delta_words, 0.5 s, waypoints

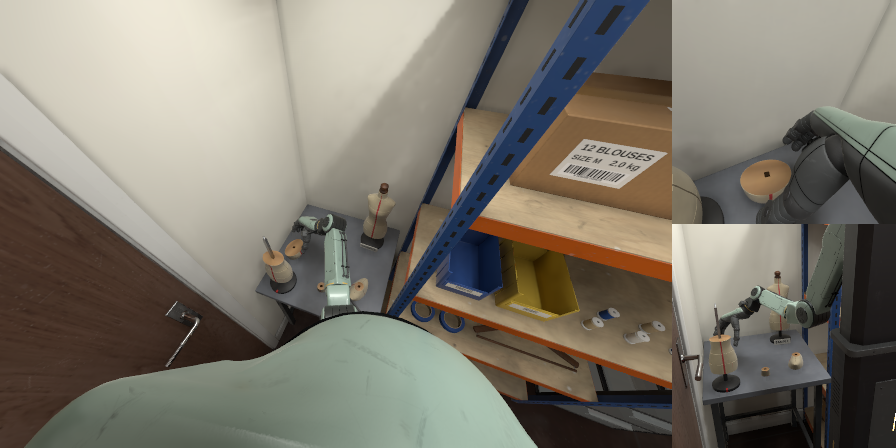R -163 838 557, -41 90 -16, -38 -1 92, 100, tips 19 -4 149, 27 116 150, 5 115 150, -17 116 145. Base. Head 21 52. Camera 975, 0 79 61, 100 0 0

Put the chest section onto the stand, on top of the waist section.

R left 3 down 19 away 23 tipaway 1 ccw 4 tipright 3 close 1t500501500i500500500m500500500r500500500 B500500500
